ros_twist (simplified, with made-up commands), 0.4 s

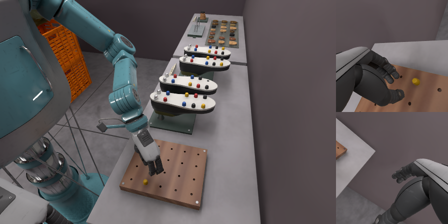R 407 -197 240, 0 0 -100, 100 0 0, 96, tips 15 -12 123, 21 106 124, 4 106 125. L 457 56 62, 0 0 -100, -87 49 0, 23, tips 15 -28 124, 24 -65 125, 6 -66 126. Base. Camera 627 -218 586, -26 68 -68, 94 34 -1

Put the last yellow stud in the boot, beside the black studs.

right_twist: {linear: {x: 0.000, y: 0.000, z: 0.000}, angular: {x: 0.00, y: 0.00, z: 0.00}}
right_gripper: {position: 0.096}
right_thumb: {thumb_x: 0.000, thumb_y: 0.000, thumb_z: 0.000}
right_index: {index_x: 0.000, index_y: 0.000, index_z: 0.000}
right_middle: {middle_x: 0.000, middle_y: 0.000, middle_z: 0.000}
left_twist: {linear: {x: -0.014, y: -0.050, z: -0.095}, angular: {x: 0.00, y: 0.00, z: -0.04}}
left_gripper: {position: 0.023}
left_thumb: {thumb_x: 0.000, thumb_y: 0.000, thumb_z: 0.000}
left_index: {index_x: 0.000, index_y: 0.000, index_z: 0.000}
left_middle: {middle_x: 0.000, middle_y: 0.000, middle_z: 0.000}
cmd_vel: {linear: {x: 0.000, y: 0.000}, angular: {z: 0.000}}
